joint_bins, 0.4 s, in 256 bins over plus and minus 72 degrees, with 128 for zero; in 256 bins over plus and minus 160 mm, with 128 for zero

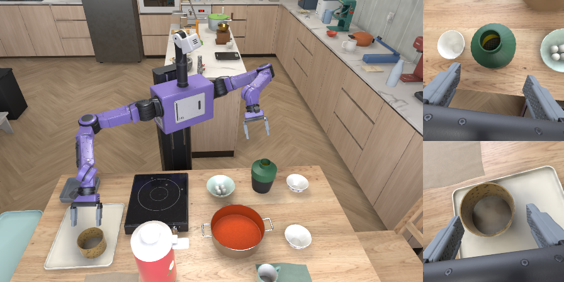R joints 96 103 79 90 57 55 13, 468 -708 127, 55 -34 -76, -54 -84 -1, 94. L joints 128 54 71 117 -66 -85 -129, 528 168 287, 53 -9 -84, -54 -81 -25, 94. Torso joints 660. Base. Camera 1366 -676 1158, -65 44 -62, 55 84 1

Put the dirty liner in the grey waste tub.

129 126 127 120 129 129 125 254 128 128 128 128 128 128 128 254 128 128 128 128
